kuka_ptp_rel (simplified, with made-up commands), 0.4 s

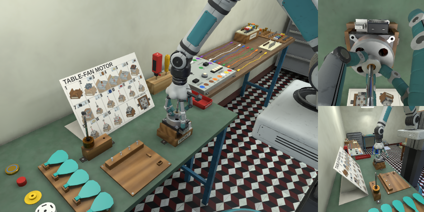R joints -13 37 115 -3 28 -20, 517 105 133, 0 -2 -100, 81 59 -2, 28, tips 0 -21 147, 90 -29 145, 13 18 146, -13 18 147, -96 -31 142. Torso joints 798. Base. Camera 4 819 761, 54 -62 -57, -74 -68 4

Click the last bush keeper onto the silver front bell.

GRIP(31.7)
SET_thumb({thumb_x 0.0, thumb_y -4.5, thumb_z 1.4})
SET_index({index_x 2.1, index_y -0.5, index_z -1.1})
SET_middle({middle_x 2.3, middle_y 3.5, middle_z 1.4})
SET_ring({ring_x -2.7, ring_y 4.1, ring_z 1.4})
SET_little({little_x 0.3, little_y 0.0, little_z 0.7})
